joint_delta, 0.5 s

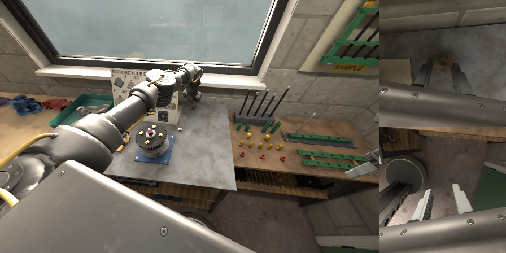R joints 135 50 -125 123 -77 23 124, 430 -360 251, 0 0 -100, 54 -84 0, 39. L joints 85 7 -107 23 -61 2 109, 776 274 50, 35 9 -93, -2 -99 -10, 36. Torso joints 759. Base. Head 22 49. Camera 122 30 603, 61 25 -75, 38 -92 0

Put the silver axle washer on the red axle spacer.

R498501499501501498501500 L479482456468531537512500 T502 B500500500
